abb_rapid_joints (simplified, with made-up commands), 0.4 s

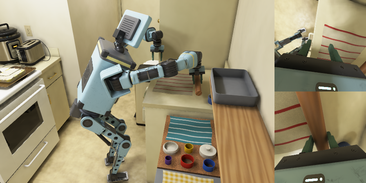R joints 136 18 -109 59 -78 82 -27, 677 -175 74, 14 -7 -99, 90 -40 16, 43. L joints 140 43 -91 107 108 -98 -51, 473 190 142, 0 0 -100, 90 -44 0, 58. Torso joints 358. Base. Camera -69 -1516 867, 18 85 -50, 97 -22 -4
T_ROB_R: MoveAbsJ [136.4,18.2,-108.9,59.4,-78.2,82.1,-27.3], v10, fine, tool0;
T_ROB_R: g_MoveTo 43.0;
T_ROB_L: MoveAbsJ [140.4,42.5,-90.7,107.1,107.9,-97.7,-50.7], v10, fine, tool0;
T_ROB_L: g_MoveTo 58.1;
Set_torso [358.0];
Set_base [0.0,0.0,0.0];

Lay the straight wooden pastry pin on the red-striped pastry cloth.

T_ROB_R: MoveAbsJ [139.1,14.9,-105.9,69.0,-74.5,85.5,-14.0], v300, fine, tool0;
T_ROB_R: g_MoveTo 33.2;
T_ROB_L: MoveAbsJ [140.4,42.6,-90.7,107.2,107.9,-97.7,-50.6], v10, fine, tool0;
Set_base [0.1,0.0,0.0];
